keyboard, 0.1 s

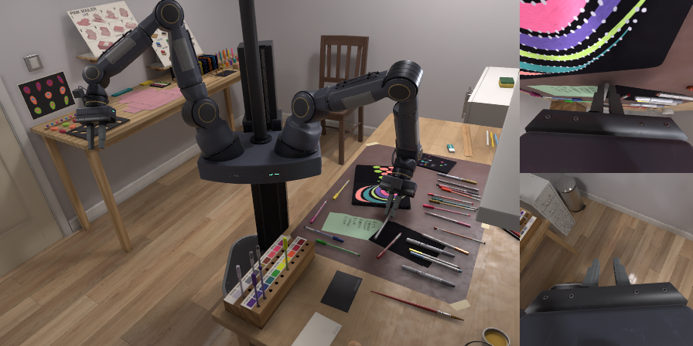R -565 473 1042, -3 80 -60, -100 0 5, 24. L 365 799 1001, -41 70 -58, 81 -1 -58, 8. Base. Camera 820, -5 51 86, 100 10 0

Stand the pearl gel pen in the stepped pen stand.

L> r12 x8
